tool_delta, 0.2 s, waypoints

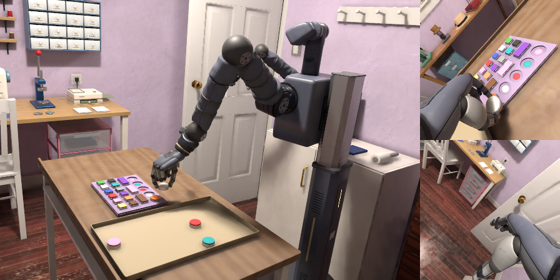R 185 303 1963, 0 100 0, -74 0 68, 96, tips 15 -12 123, 21 106 124, 4 106 125, -13 107 122, -28 104 102. L -120 549 1172, 0 100 0, 94 0 34, 19, tips 15 -23 125, 15 -71 126, 7 -43 64, -9 -41 57, -21 -40 52. Camera 616, 2 30 95, 100 -8 0

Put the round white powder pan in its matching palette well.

R500500500500500500500 L524467506500500491485t501487497i502513497m500499499r499499499l500500500
